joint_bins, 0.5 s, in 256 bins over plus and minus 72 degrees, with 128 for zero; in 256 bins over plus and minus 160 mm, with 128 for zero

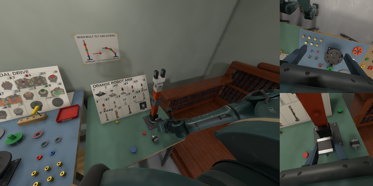R joints 65 71 -116 126 -5 -54 -79, 403 -287 83, 70 1 -71, 0 -100 -1, 42. L joints 32 116 -17 127 118 -90 26, 274 393 379, 0 0 -100, 0 100 0, 110. Torso joints 381. Base. Head -22 38. Camera 109 -32 622, 73 -29 -62, -37 -93 0

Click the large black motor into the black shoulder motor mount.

132 125 127 124 132 129 127 74 128 128 128 128 128 128 128 255 128 128 128 128 128 128
